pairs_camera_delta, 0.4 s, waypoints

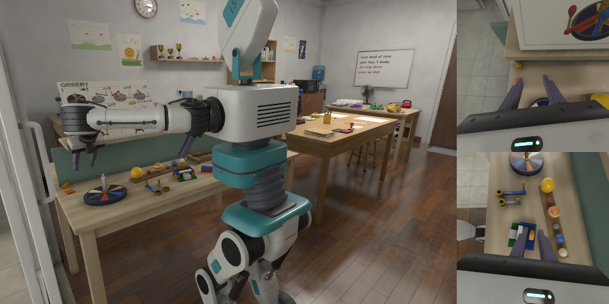R -235 13 1302, -44 90 2, -49 -26 83, 28. L -634 59 1129, -42 68 59, 65 -23 73, 54. Base. Camera 517, 0 -95 -30

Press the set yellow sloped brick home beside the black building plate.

R: position x=+0 y=+0 z=+0 rotation rx=+0.0 ry=+0.1 rz=+0.0 | L: position x=-66 y=+58 z=-9 rotation rx=+1.1 ry=-4.1 rz=+0.5 | base forward=+0 left=+0 turn_left=+0.0
